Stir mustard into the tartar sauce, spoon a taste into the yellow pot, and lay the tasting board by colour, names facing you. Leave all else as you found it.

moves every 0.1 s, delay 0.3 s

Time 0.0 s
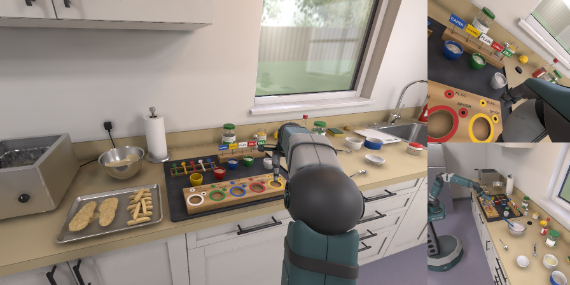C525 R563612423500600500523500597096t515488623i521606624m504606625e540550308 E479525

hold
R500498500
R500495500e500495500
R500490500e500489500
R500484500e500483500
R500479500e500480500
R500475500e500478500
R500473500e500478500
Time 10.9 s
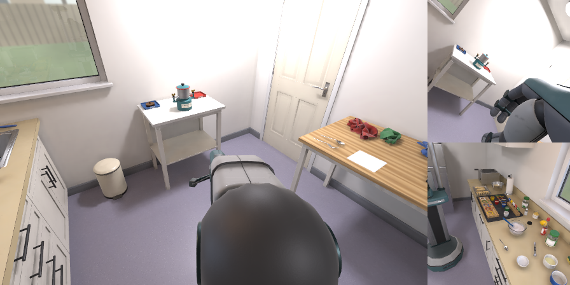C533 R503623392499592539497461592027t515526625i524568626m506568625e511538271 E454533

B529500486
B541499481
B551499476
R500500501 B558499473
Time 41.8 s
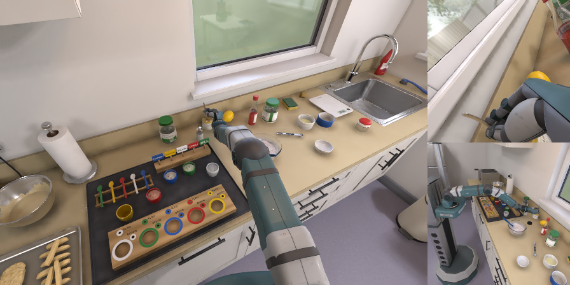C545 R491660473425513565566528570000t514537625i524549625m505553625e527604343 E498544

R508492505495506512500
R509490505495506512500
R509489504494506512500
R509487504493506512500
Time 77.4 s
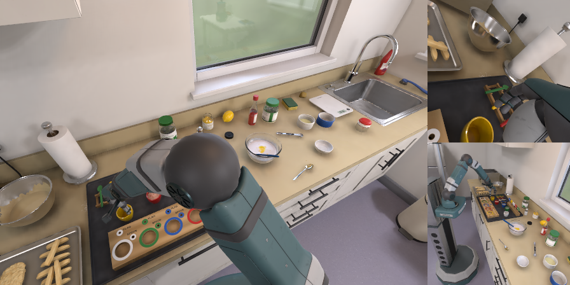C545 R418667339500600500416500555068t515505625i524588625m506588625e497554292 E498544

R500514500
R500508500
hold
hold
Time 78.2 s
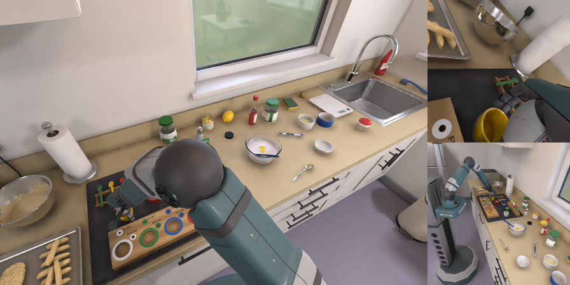C545 R418678339500600500416500555068t515505625i524588625m506588625e493559295 E498544

Ri500495500m500495500
Rt500503500i500495500m500495500
Rt500503500i500495500m500495500
Rt500503500i500495500m500495500
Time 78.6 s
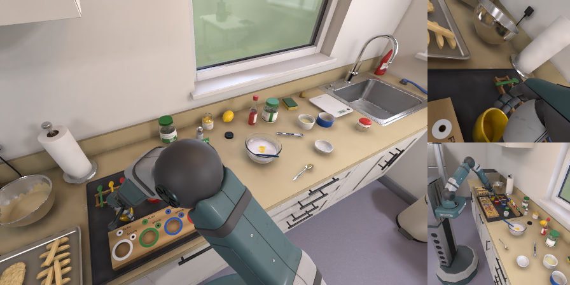C545 R418678339500600500416500555062t515507625i524585625m506585625e493559295 E498544

Rt500504500i500495500m500495500
Rt500504500i500495500m500495500
Rt500499500i500495500m500501500
Rt500502500i500499500m500499500
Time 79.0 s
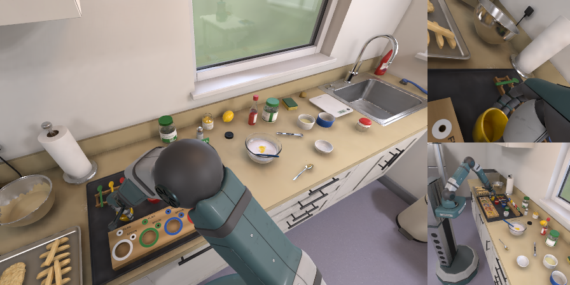C545 R418678339500600500416500555054t515510625i524579625m506579625e493559295 E498544

Rt500507499i500499499m500497499
Rt501512499i500497499m500495499
R501498500m500495499
R501494500t501511499i499494500m500493499
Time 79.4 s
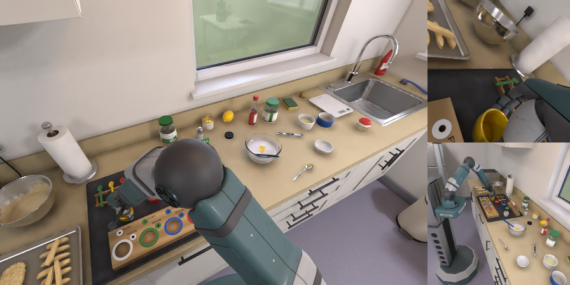C545 R418678339500600500416500555052t515510625i524575626m506578625e493559295 E498544

R502487502
R506478505500501500500t500511499
R514474512500504500500
R524475521500506500500
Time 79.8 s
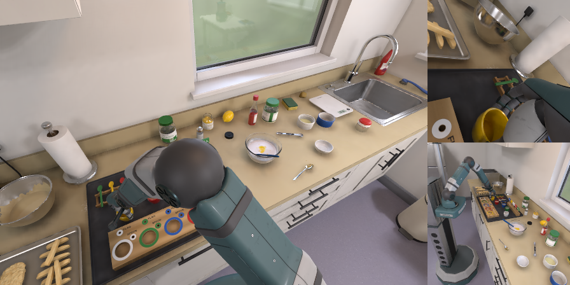C545 R418677339500600500416500555049t515512624i524576625m506577625e493558294 E498544

R533482528500508500500
R540490534500510500500
R543496536500511500500
R544499537500511500500
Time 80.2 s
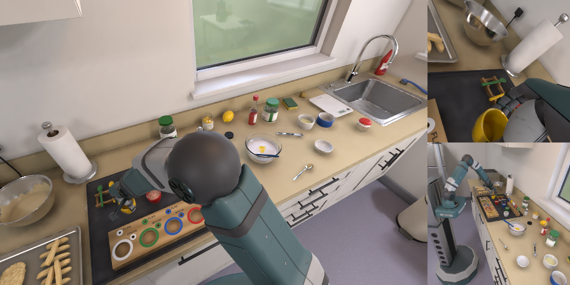C545 R423668344500600500419500559049t515512624i524576626m506577626e500553293 E498544

R545500537500511500500
R546500537500511500500
R546500536500511500500
R547500536500511500500
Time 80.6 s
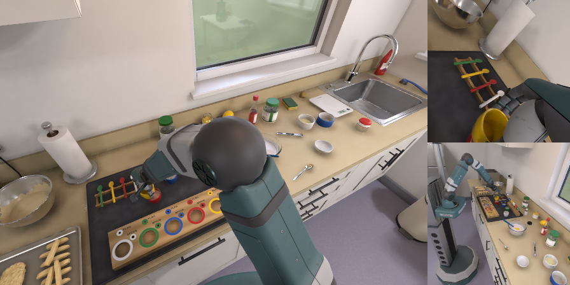C545 R440665357500600500429500570049t515512624i524576626m506577626e507550297 E498544

R547500536500511500500
R547500535500511500500
R548500535500511500500
R548500534500511500500
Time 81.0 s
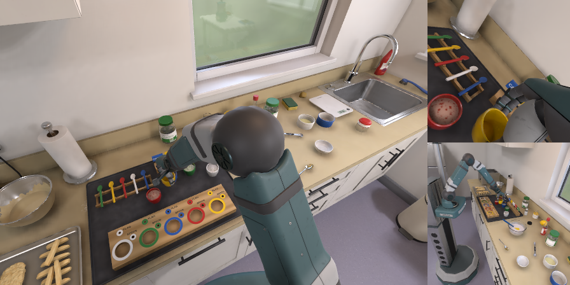C545 R457665372500600500441500581049t515512624i524576626m506577626e514549301 E498544

R548500534500511500500
R549499533500511500500
R549499532500511500500
R549500532500511500500
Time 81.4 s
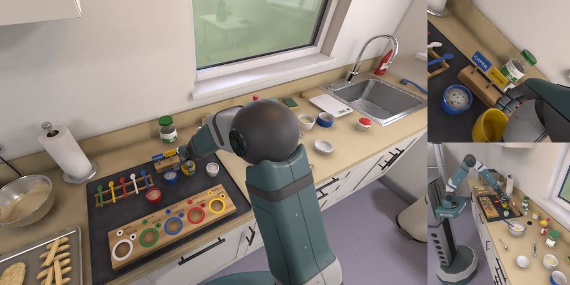C545 R476666386500600500455500589049t515512624i524576626m506577626e521550306 E498544

R550500532500510499500
R550500531501510499500
R550500530501510500500
R550500530500510500500
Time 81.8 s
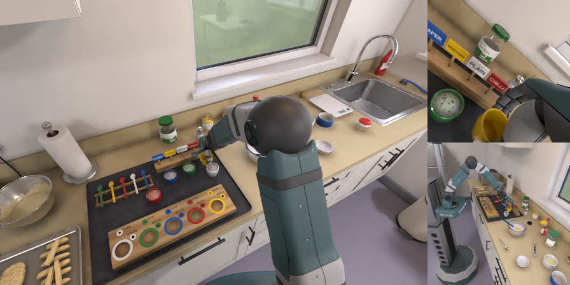C545 R495665399499600499470500595049t515512624i524576626m506577626e527552312 E498544

R547504528500509500500
R542510524501508500500
R533517518500506500500
R521522511
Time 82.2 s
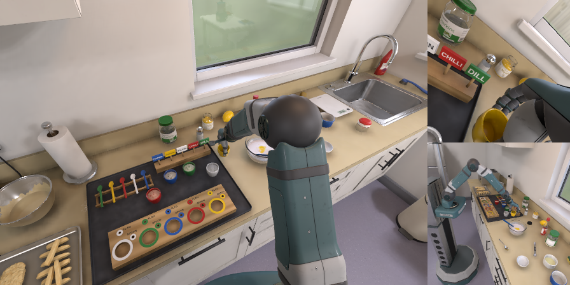C545 R515666411500600499484500599049t515512624i524576626m506577626e534555318 E498544

R511519506501501500500
R505510502501501500500
hold
hold
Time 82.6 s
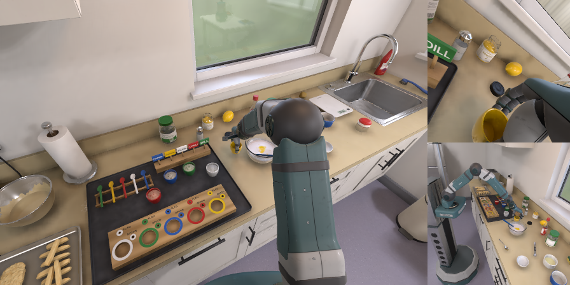C545 R527672419500600499492501600049t515512624i524576626m506577626e539561324 E498544

hold
R500502500
R500505500
R500508500
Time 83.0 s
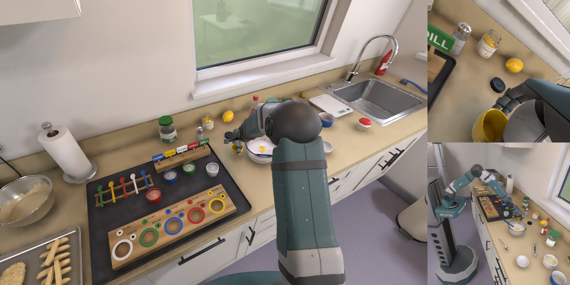C545 R529674420500600500493500600049t515512624i524576626m506577626e539563326 E498544

R501509500
R501509500
R500507500
hold
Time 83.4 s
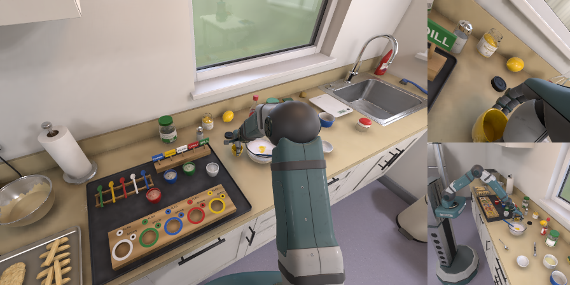C545 R529676420500600500493500600049t515512624i524576626m506577626e539564326 E498544

hold
hold
Rt499509499i500496499m500495499
Rt500503500i500499500m500498500
